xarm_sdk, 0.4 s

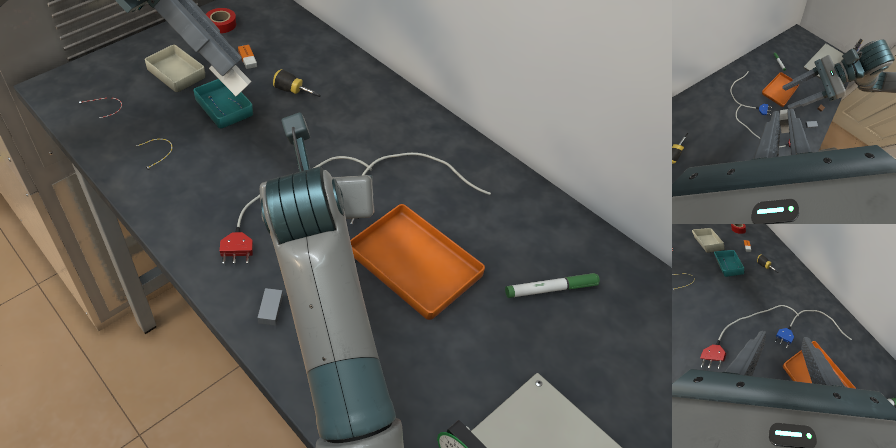R 685 105 123, 54 49 -68, 75 -66 12, 66. L 642 268 268, 28 -71 -65, -73 -59 33, 15. Camera 273 -403 829, 41 50 -77, 77 -64 0
right.set_servo_cartesian([684.7, 104.7, 123.0, 170.3, -46.1, 55.7])
right.set_gripper_position(437)
left.set_servo_cartesian([642.1, 268.1, 267.8, 152.7, -43.2, -31.5])
left.set_gripper_position(98)

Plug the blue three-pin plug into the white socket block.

right.set_servo_cartesian([731.9, 133.1, 70.5, 179.6, -39.0, 29.3])
left.set_servo_cartesian([644.1, 270.9, 269.2, 153.8, -43.1, -32.3])
left.set_gripper_position(0)
